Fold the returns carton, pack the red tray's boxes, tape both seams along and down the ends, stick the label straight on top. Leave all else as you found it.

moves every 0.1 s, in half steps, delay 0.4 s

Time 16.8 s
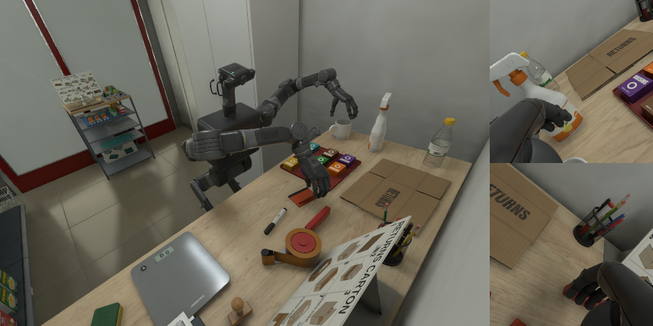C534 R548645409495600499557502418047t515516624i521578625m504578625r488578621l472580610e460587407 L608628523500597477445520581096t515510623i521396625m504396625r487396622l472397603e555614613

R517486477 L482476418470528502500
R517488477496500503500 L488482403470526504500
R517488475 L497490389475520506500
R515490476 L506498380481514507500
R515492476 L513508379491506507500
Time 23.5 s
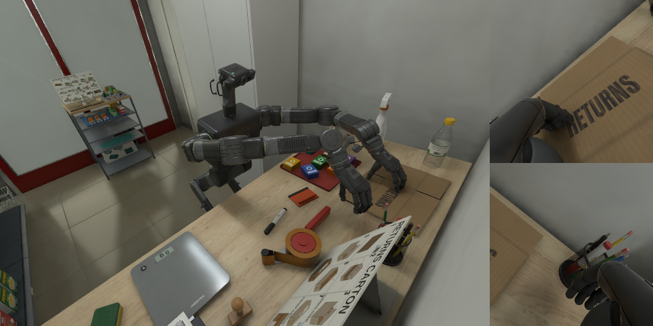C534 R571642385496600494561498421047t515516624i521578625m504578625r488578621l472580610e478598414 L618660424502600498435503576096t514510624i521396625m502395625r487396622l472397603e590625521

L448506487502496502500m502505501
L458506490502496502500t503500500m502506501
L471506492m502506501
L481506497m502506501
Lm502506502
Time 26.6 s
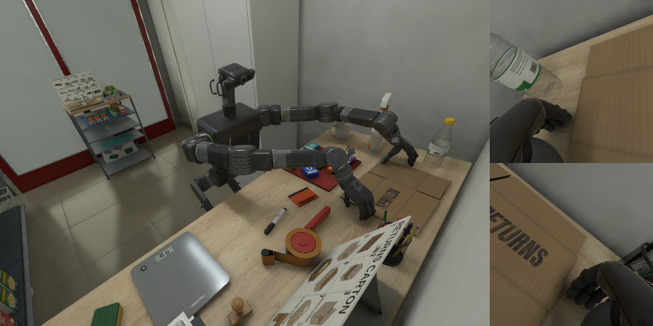C534 R581661395501600504570502428047t515516624i521578625m504578625r488578621l472580610e484609415 L651662458496600509402494518096t515510624i521396625m504397625r487396622l472397603e592623527

hold
R501498504 L494508499506500503500t502499500m501498501
R503498506500502500500 L492504497510500503500
R505498509 L487502494
R507496507 L485504492505502503500m501499501e498492486
R505496509 L484504490
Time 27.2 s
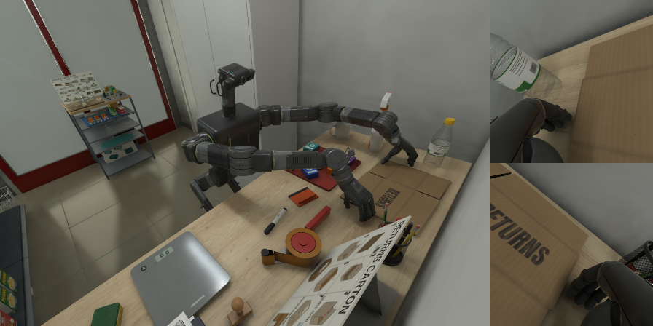C534 R581662395501600504569502428047t515516624i521578625m504578625r488578621l472580610e484610415 L651662458496599509402494518096t514510624i521396625m504397625r487396622l472397603e592623527

R503496508e507512505 L484504490
R501498504 Lm503502501
Lm503504501
hold
Lt502501499m503505500
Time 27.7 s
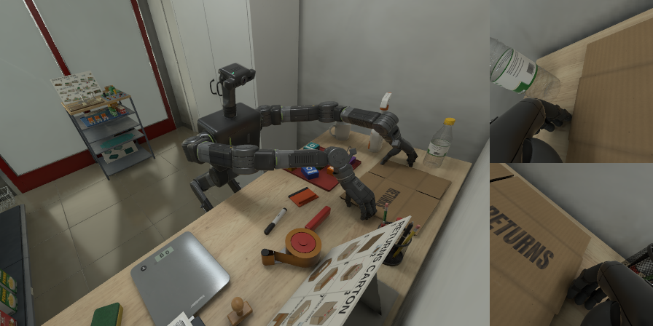C534 R583662396501600504569502427047t515516624i521578625m504578625r488578621l472580610e486610416 L650662457496599513402494517096t515509624i521396625m503393625r487396622l472397603e591621525

Lm503506500
Ri501500500 L491504495t502500500i500501501m502506501
R500498502 Lt501497501
Re506512503 L489502495t501495501m501505501
Lt501496501i501502501m501506501
R499498504e504516499 L491502495
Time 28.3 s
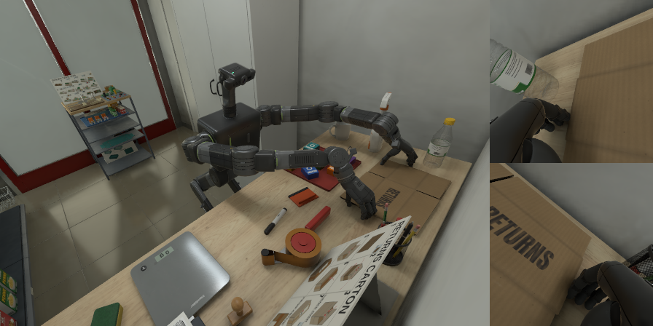C534 R583662396501600504569502427047t515516624i521578625m504578625r488578621l472580610e486611416 L649662456496599514402493517096t516510623i521395625m505395625r487396622l472397603e591621525

R499494504e502512500 L491498495t501498501
R499490504e504512501 L491492495i502503501m500505501
R498486502e506508503 L492486497t500498500
R498480502e507504505 L492478497
R497476505 L492470497t499502500i503504502m499498500
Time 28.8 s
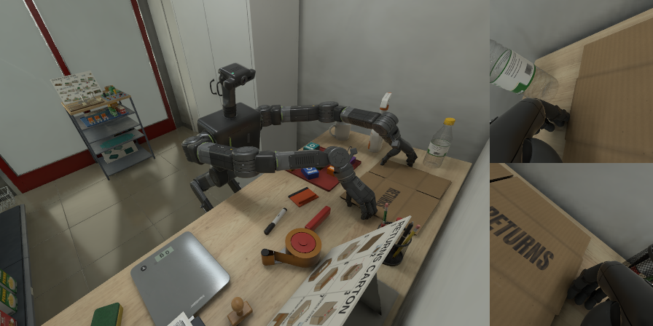C534 R583662396501600504569502427047t515516624i521577625m504578625r488578621l472580610e486613416 L649662456495599514402493517096t516507624i520395624m505397625r487396622l472397603e591621525

R497472505 L491464495t499504500m499496499
R499468504i502501501 L493460495i503505502
R499468504 L493460495
R499468504 L493462495m500499500
R499474504 L491470495
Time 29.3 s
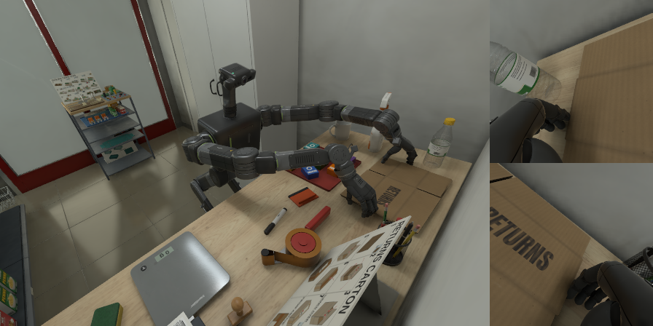C534 R583658396501600504568502427047t515516624i521577625m504578625r488578621l472580610e486613416 L649658456495599514402492517096t515508624i520396625m504399626r487396622l472397603e591619524

hold
L491490495
Ri501501499
hold
R497494506 L489492495
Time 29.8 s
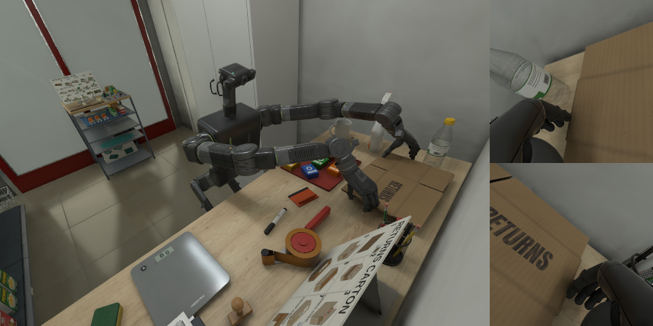C534 R583652396501600504568502427047t515516624i521578626m504578625r488578621l472580610e486610417 L649651456494599514402492517096t515510624i521396625m504396625r487396622l472397603e590616523

R481486507 L473484498500504500500
R465476509 L456474500500508500500
R453468509 L444468502498510500500
R449466511 L440466504498510500500
R447472509i500499500 L447470513500508500500i499499500
R447476513i499499500 L448474517500508500500i498497499
R442478522 L445478524500508502500
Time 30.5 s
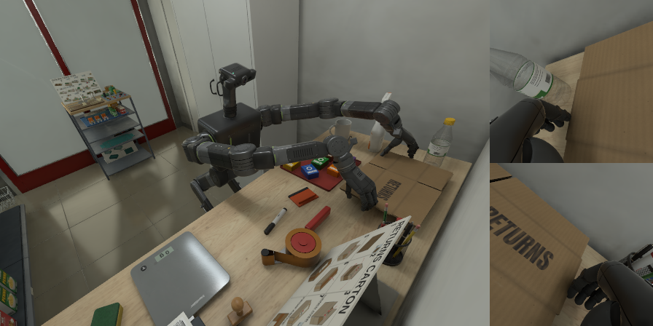C534 R580650397501600504568502427048t515516624i521578625m504578625r488578621l472580610e481608413 L645649456495599514402492519096t515510624i522397625m504396625r487396622l472397603e591616526

R436480533 L440480533500508502500e505494548
R430484548500502500500 L436484545500510502500
R427490557500504500500 L435488553500510500500
R426494565 L436492559500510500500
R428496564500504502500 L438496559500510500500
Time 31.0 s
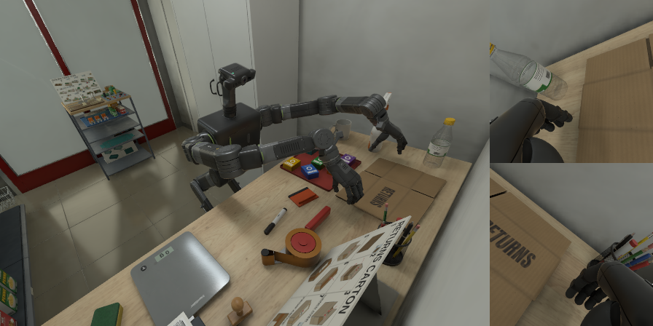C534 R568644401501600504569502427047t515516624i521578625m504578625r488578621l472580610e469603405 L632643460496599514404492525096t515510624i521397625m504396625r487396622l472397603e592615535

R428498566502504502500 L438498559502512502500
R428498566502504502500 L438496559502512502500
R428498566502504502500 L438496561500512502500
R428496566500504502500 L438496561500510502500e489500564
R434496562 L443498556500510502500
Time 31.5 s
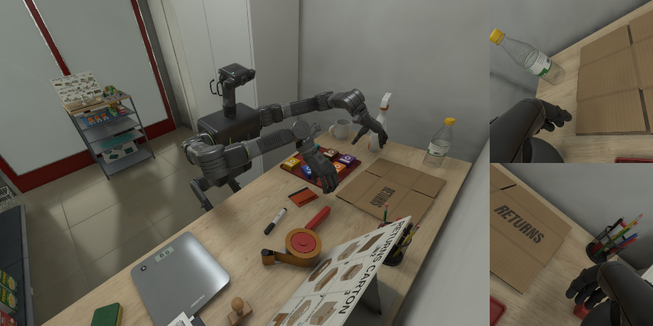C534 R551643415502600503567501426047t515516624i521578625m504578625r488578621l472580610e459599401 L617641473498599514406493533096t515510624i521397625m504396625r487396622l472397603e593616551

R441498557500502500500 L449496552502510502500
R454500545 L459498542500508500500
R466498533 L468498533500506500500
R480498519 L480498519500504500500
hold
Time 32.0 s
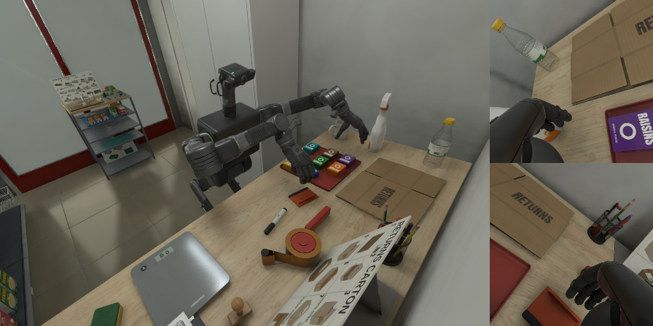C534 R534642431502600503564501424047t515516624i521578625m504578625r488578621l472580610e453595400 L603641488498599514410492542096t515510624i521397625m504396625r487396622l472397603e590617566

hold
hold
hold
R526500480 L511496466499498510500
R553500458502498502500 L527494432499494518500
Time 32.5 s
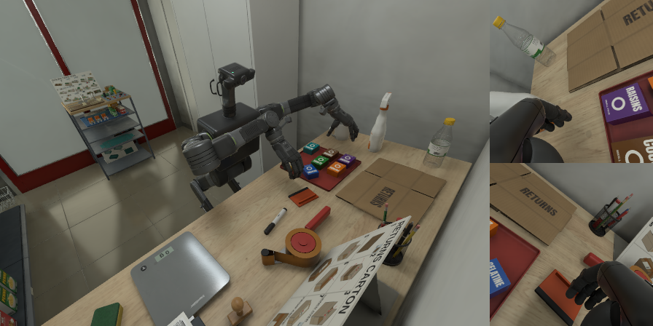C534 R530642436502600503564501423047t515516624i521578625m504578625r488578621l472580610e453594401 L599641493499599514411493545096t515510624i521397625m504396625r487396622l472397603e589618570

R574500439 L544494409499488520500
R574498437502498502500 L554494412500484514500
R572496439502498500500 L564490422501482508500e509480416
R571496442 L570490434503478504500
R568498440500498498500 L577492443504476497500
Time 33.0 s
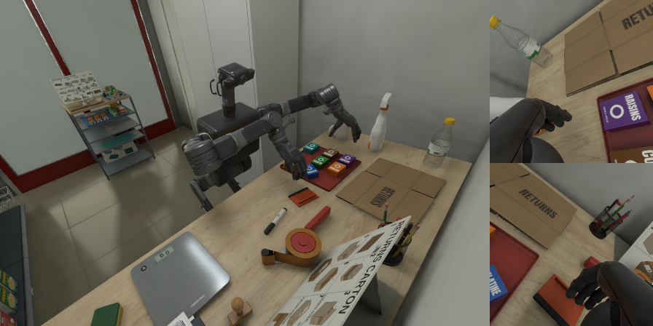C534 R536643431501600504565503424047t515516624i521578625m504578625r488578621l472580610e456596401 L602640485491599514411486543096t515510624i521397625m504396625r487396622l472397603e592617560

R570502438 L583500446505474495500
R568508436500496498500 L588508451505474491500
R566514438 L589516459507474489500
R564522441498498498500 L589526470508476487500
R565528443496498499500 L587534474510480484500
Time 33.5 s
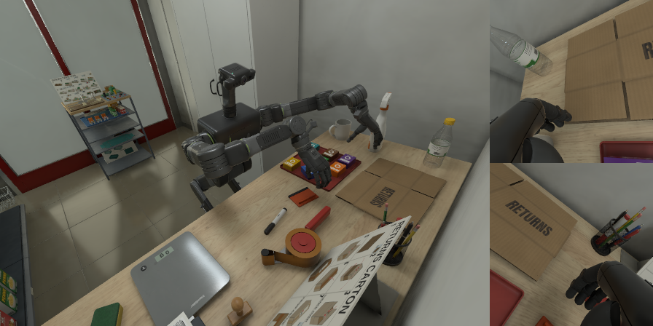C534 R556643415500600506566505425047t515516624i521578625m504578625r488578621l472580610e464600403 L621640466483597514405479525096t515510624i521397625m504396625r487396622l472397603e593613539

R563538445495498497500 L584546480512482484500
R556542450495498497500 L575550486510486484500
R534530467 L548536493507490489500
R514512486 L520514499503496492500
hold
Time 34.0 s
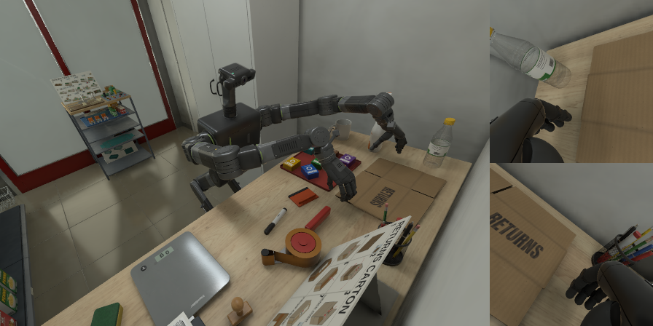C534 R571648402500600505568504426047t515516624i521578625m504578625r488578621l472580610e476607409 L640646459487598518401486508096t515510624i521397625m504396625r487396622l472397603e589613521

hold
hold
R500524502 L496524501
R503546504500498500500 L494546501500498500500e505518503
R503552508 L492552499
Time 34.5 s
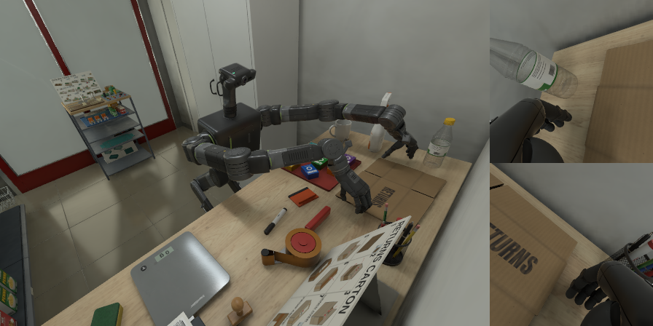C534 R577653396501600504568502427047t515516624i521578625m504578625r488578621l472580610e480610411 L648652457492597521400491502096t515510624i521397625m504396625r487396622l472397603e588615516

R503534506 L492536497
R503518508 L489520495
R505506507 L487508494
R507500509 L487500492
R507500509 L487498492
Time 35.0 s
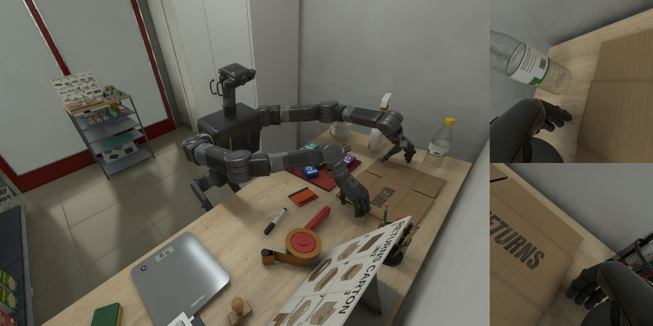C534 R578661397501600504569502427047t515516624i521578625m504578625r488578621l472580610e480614411 L648659457492597521400492501096t515510624i521397625m504396625r487396622l472397603e589619517

R507500509 L487498494
R505500507 L489496493
R503498506
Rm501501501 Li501503501
Ri501501501
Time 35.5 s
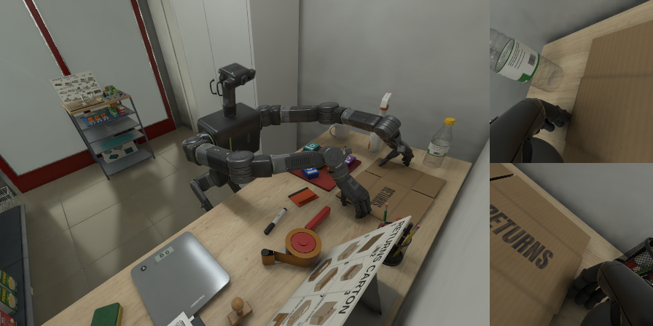C534 R580662398501600503569502427047t515516624i521577625m504577625r488578621l472580610e483615412 L646662456492597521400492501096t515510624i521395625m504396625r487396622l472397603e589619517

Li502505502
Ri502501501
Ri502501500 L494498497
R501500506 L491498495i503506502
R501498508 L491496495496502501500i503506502
R501496508 L492494497492502501500i503507502
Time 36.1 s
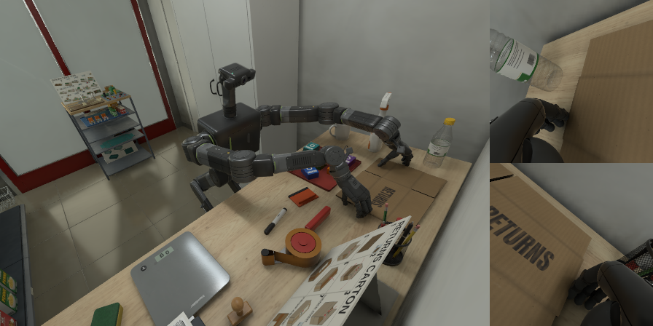C534 R580662399501600503568502427047t515516624i520577626m504577625r488578621l472580610e483615413 L645662455492597521400492500096t515510624i520394624m504396625r487396622l472397603e588619516

R501494508m499502501 L492492499484502502500i503508503
R501492508 L492490501476500503500
R501488508i502502500 L492488501472500504500i503509503
R501486508m500501500 L492486501470500502500i503510503
R501484508m500499499 L492486501470500502500i503511503
R501482508i503501500 L492486501468500502500
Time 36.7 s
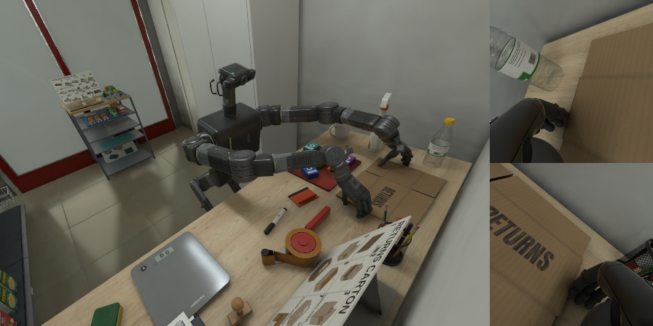C534 R581662399500600503568502427047t515516624i520577626m504578626r488578621l472580610e483614413 L645661455491598515400491500096t515510624i520393624m504396625r487396622l472397603e590620521

R501480508 L492484501468500504500i503511503
R501478508 L492482501468500504500i504511503
R501478508i503500500 L492478499472502502500
R501474508 L492476497476502501500
R498472500i499499500 L498474502486500500500i499498500
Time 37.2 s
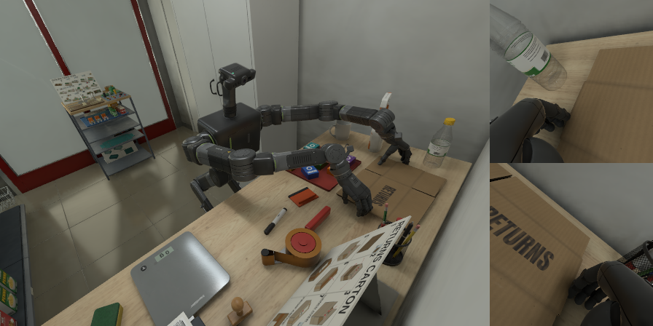C534 R581660399500600503568502426048t515516624i521578625m504578625r488578621l472580610e483613413 L645659456489599491401489499096t515510624i520395624m504396625r487396622l472397603e593623533

R496468499 L498470502492500501500i497493498
R496466501 L498464500i497493498
R496464501i499500500 L496462501e499480494
R496462501 L496460501i500496499
R496462501 L498462500i500496499
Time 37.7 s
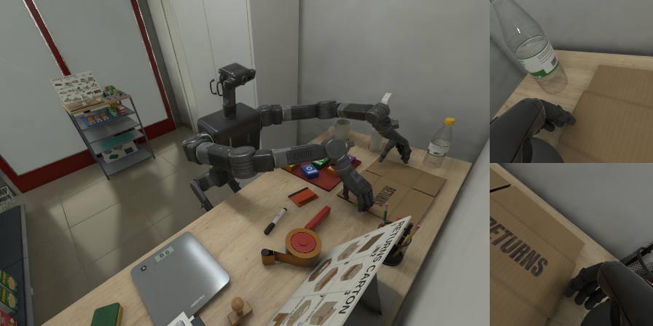C534 R581654400501600504569502427047t515516624i522578625m504578625r488578621l472580610e484610415 L645654455488596473401488501096t515510624i523400626m504396625r487396622l472397603e594623539

R496464501 L498464500
R498468500 L496468501
R498472500 L496472501
R496476501 L496476501
R496484501 L498482500
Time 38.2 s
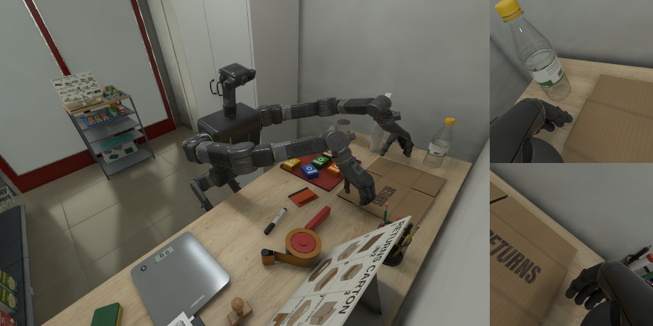C534 R581646400501600504569502427047t515516624i521578625m504578625r488578621l472580610e484607416 L645646455488595473401487502096t515510624i521398625m504396625r487396622l472397603e593619538

hold
R496496501
hold
L496496501
hold
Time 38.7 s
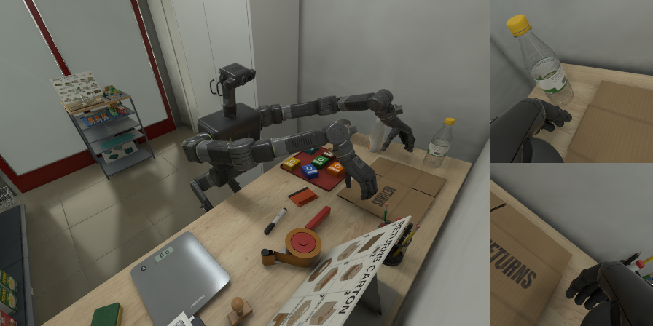C534 R581641399501600504569502427047t515516624i521578625m504578625r488578621l472580610e485605417 L645641455488595473401487502096t515510624i521397625m504396625r487396622l472397603e593618537

hold
Lt505498501i500497499m500499500
Lt533477501i501491496m500491499r500497499
Lt556447488i503475487m500479496r499486496l498496497
Lt553421468i505465476m500466488r497474488l493488492
Lt517414453m500465483r496468481l490481484
Lt487436462i503484485m500474483r497479486l490483484
Lt479465479i501494493m500487489r498489491
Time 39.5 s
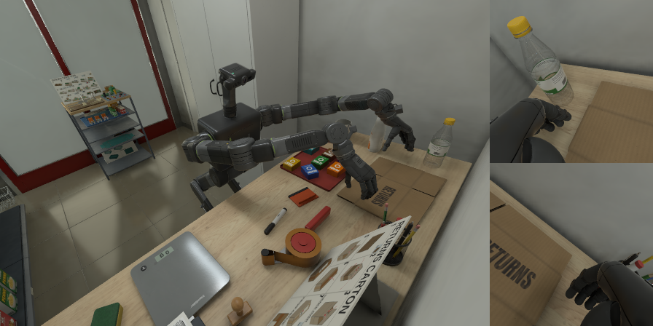C534 R581641399501600504569502427047t515516624i521578625m504578625r488578621l472580610e485605417 L645641455488595473401487502092t535499626i521392624m504391625r487394621l472397603e593617537

Lt489489493i501497496l497496494
Lt496499501i499515508m500509506r500503502l499497497
Lt502503502i498538511m501533516r501520511l501507505
Lt504504503i497550504m501553510r503544511l505528512
Lt505504501i498538494m501549500r503551501l507545507
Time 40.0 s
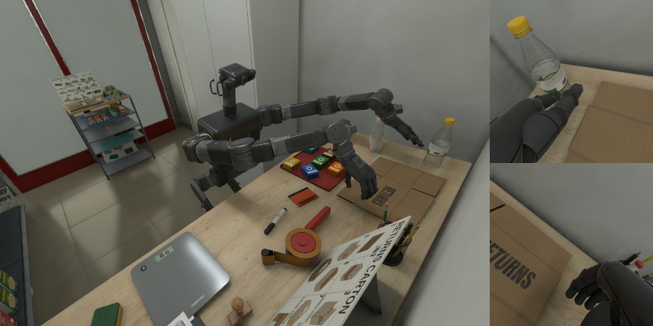C534 R581641399501600504569502427047t515516624i521578625m504578625r488578621l472580610e485605417 L645641455488595473401487502029t561400576i526362603m504349605r483360602l461380589e593617537

Lm500531494r502540492l506541497
Lt502501500i500507496r501519492l503524493
Lt501501501i500504497m500507497
Ll500503498
Lt504512507
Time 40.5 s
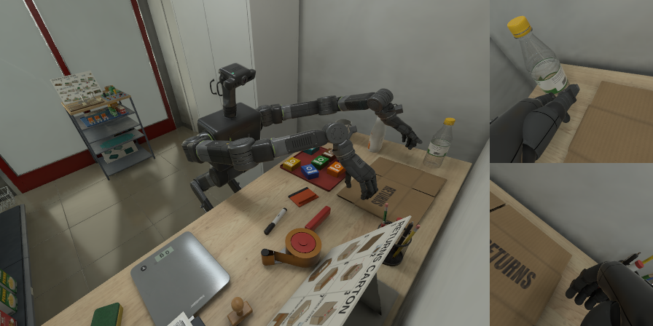C534 R581641399501600504569502427047t515516624i521578625m504578625r488578621l472580610e485605417 L645641455488595473401487502000t563403579i523414608m505406615r486410611l467416598e593617537

Lt502511506l500501499
Lt512518508
Lt528539507
Lt527540506
Lt520540504
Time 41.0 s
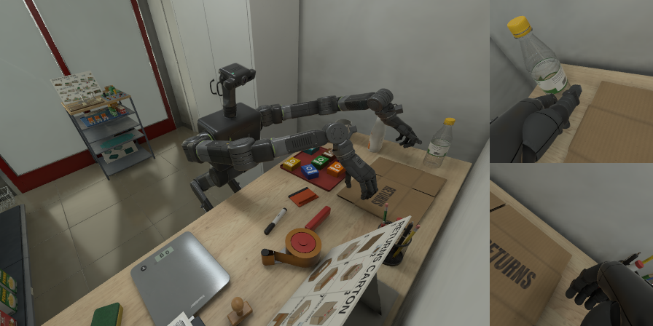C534 R581641399501600504569502427047t515516624i521578625m504578625r488578621l472580610e485605417 L645641455488595473401487502000t566409583i523420605m505416611r487421605l468431591e593617537

Lt510536501
Lt504535501
Lt495533505
Lt491533504
Lt489526504
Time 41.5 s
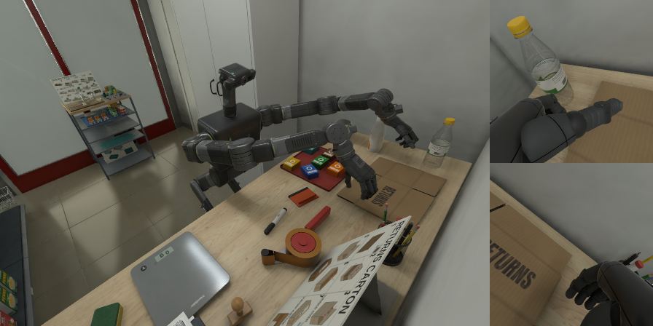C534 R581641399501600504569502427047t515516624i521578625m504578625r488578621l472580610e485605417 L645641455488595473401488502031t598463593i523420605m505416611r487421605l468432591e593617537

Lt488517505
Lt487509507
Lt500502500
Lt489512502
Lt480515505
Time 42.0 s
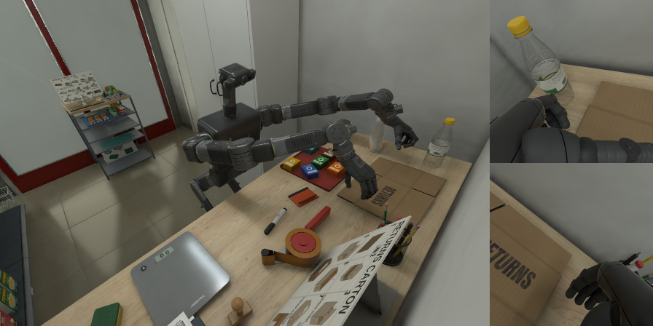C534 R581641399501600504569502427047t515516624i521578625m504578625r488578621l472580610e485605417 L645641455488595473401488502074t589507599i523420605m505416611r487421605l468432591e593617537

Lt481513505
Lt481507506
Lt479503506
Lt476502507
Lt477501505
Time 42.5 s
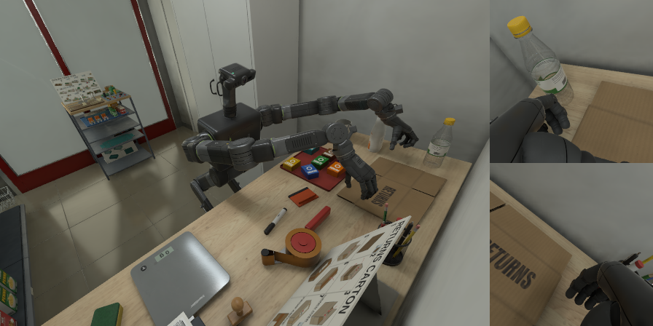C534 R581641399501600504569502427047t515516624i521578625m504578625r488578621l472580610e485605417 L645641455488595473401487502091t568523606i523420605m505416611r487421605l468432591e593617537

Lt475499504
Lt477501501
hold
hold
R494516499 L508518499508500499500
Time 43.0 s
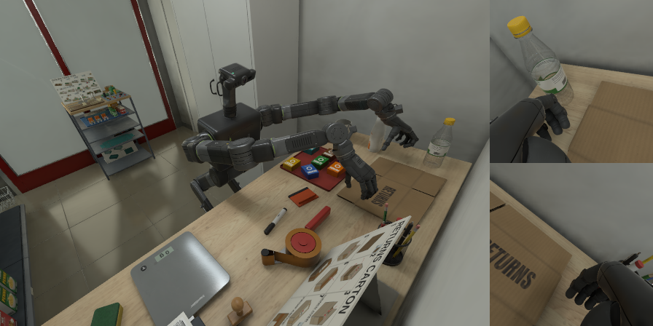C534 R581641399501600504569502427047t515516624i521578625m504578625r488578621l472580610e485605417 L645641455488595473401487502094t536526616i523420605m505416611r487421605l468432591e593617537

R491534495 L520540499514500496500
R491550491 L530558496520500495500
R491550491 L532558496519500493500
R491548493 L530556496519502493500
R489544495500498500500 L526552500517502494500
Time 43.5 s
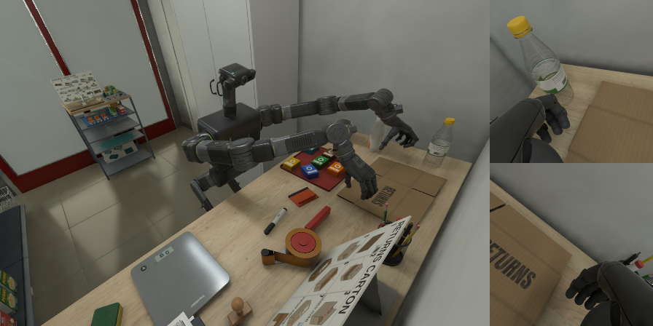C534 R581643399501600503569502427047t515516624i521578625m504578625r488578621l472580610e484606416 L646643456488596475401488501092t517524618i523420605m505416611r487421605l468432591e593618535

R492528499 L516534500512502496500
L506512501506500497500
hold
hold
hold
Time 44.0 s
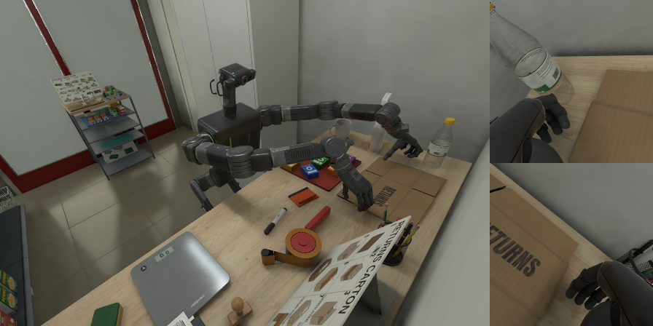C534 R579655398501600504569502428047t515516624i521578625m504578625r488578621l472580610e482611412 L654657455492599490400492501093t516525618i523420605m505416611r487421605l468432591e592622527

R498512500 L496510499499500510500
R498526502 L496524499500500518500
R499534504 L494532497500500516500
R501528504 L491528495
R503516506 L489516495
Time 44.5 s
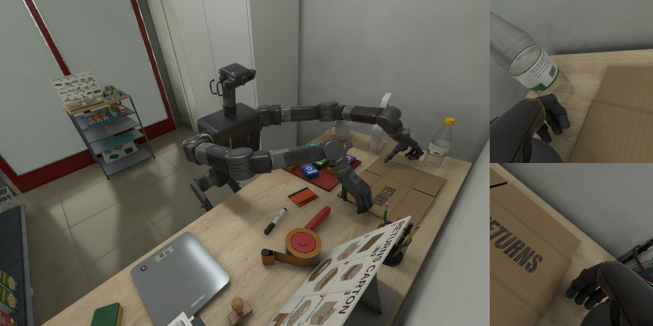C534 R579656397501600504569502428047t515516624i521578625m504578625r488578621l472580610e482612412 L654658455492599492400492501093t516526617i523420605m505416611r487421605l468432591e592622526

R505506509 L489506495e500498498
R507500509 L489500495
R507500509 L487498494
R507498507 L487498492
R505498507 L489498493
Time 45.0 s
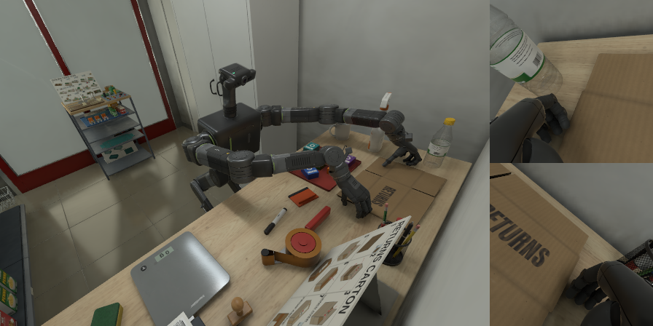C534 R580662398500600504569502428047t515516624i521578625m504578625r488578621l472580610e483614412 L653665454484598492401484501093t516526617i523420605m505416611r487421605l468432591e591624524

Rm501500500
hold
hold
R501496506 L493496495
R501492506i502501500m500501501 L493492495
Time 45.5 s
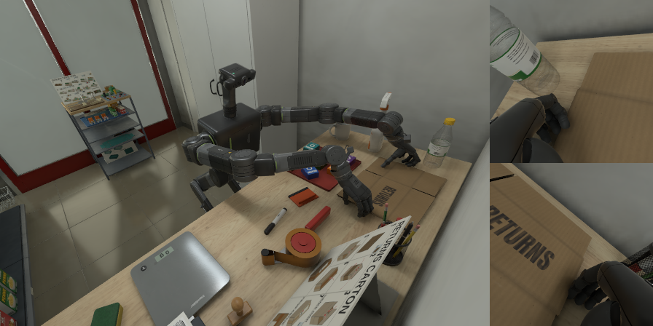C534 R582662400500600503569502427047t515516624i520577625m504577625r488578621l472580610e485615414 L651665453484598492401484500094t516526617i523420605m504413611r487421605l468432591e591623524

R499486506 L494488497
R499480504 L494482497
R499474504i502501500 L494474497
R499470504m500499499 L494470497
R499466506 L494464497
R499464506 L494460497
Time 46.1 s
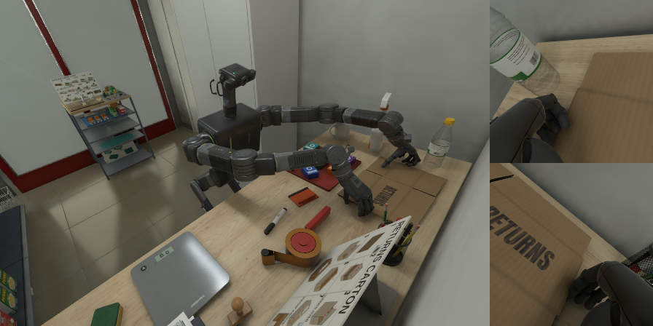C534 R582661400500600504569502427047t515516624i520577625m504578626r488578621l472580610e485614414 L651663453484598492401484500095t516526617i523420605m504412612r487421605l468432591e591623524

R499458504 L493456495
R499456504 L493456495
R499458504 L494456497
R499460506 L494458497
R499464506i502501501 L494464497
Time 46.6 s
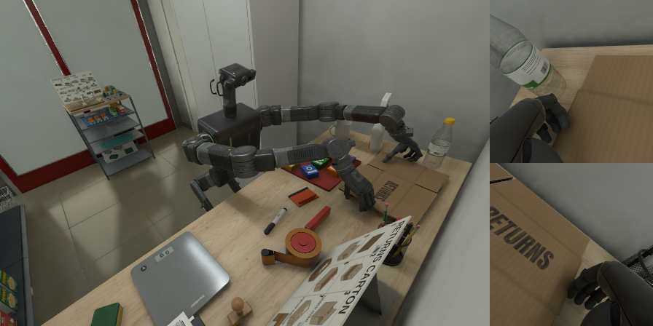C534 R582653399500600503569502427047t515516624i521578625m505577625r488578621l472580610e485611415 L651655453484598492401484500096t516526617i523420605m504412612r487421605l468432591e591619523

R499468506 L494468497
R499476504 L492474497
R499478504 L492478497
hold
hold
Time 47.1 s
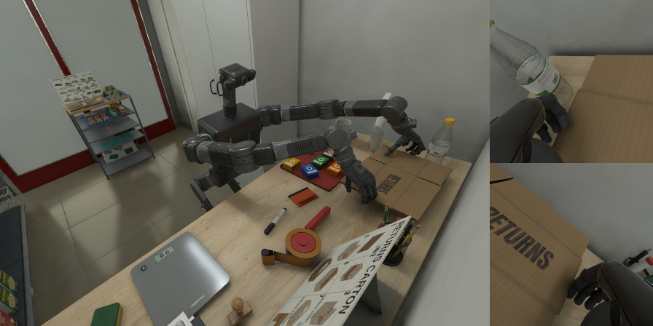C534 R582646400500600504569502427047t515516624i521578626m505577625r488578621l472580610e485607417 L651648453484598492401484500096t516526617i523420605m504412612r487421605l468432591e590615521

Ri501500499
hold
hold
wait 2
B499499500
Ri501501500 B498497501
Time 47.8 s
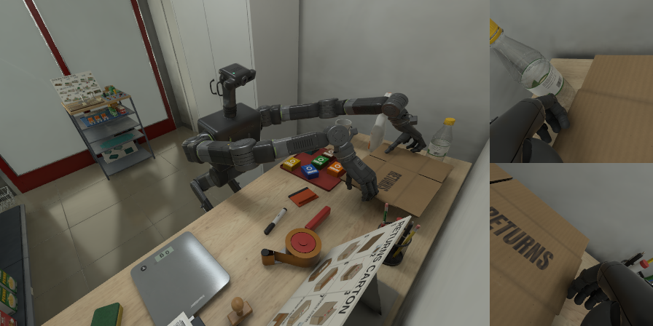C534 R582643400500600504569502427047t515516624i521577625m505577625r488578621l472580610e485606418 L651646453484598492401484500096t516526617i523420605m504412612r487421605l468432591e589614520

B498496501
Ri501502501 B498496501
L493494495 B497496501
Ri502501501 B496495501
B496494501
B496494501
